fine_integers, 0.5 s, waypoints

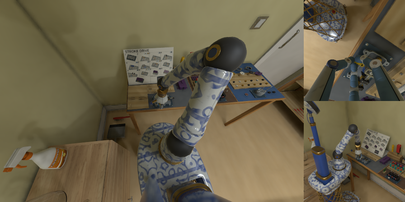R 376 -28 43, 0 1 -100, 99 -15 0, 3, tips 0 -7 146, 10 4 147, -9 5 147. Base. Head -14 57. Camera 7 134 728, 52 -13 -84, -25 -97 0
37613,-2807,4272,-23817,-20426,-97,271,0,-735,14563,952,436,14694,-920,451,14661,0,0,0,-2513,10007

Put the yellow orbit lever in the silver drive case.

37546,-2891,3834,-23815,-20468,-180,0,0,82,14115,-557,-179,13878,561,-90,13860,4,-4,-4,-2534,10001
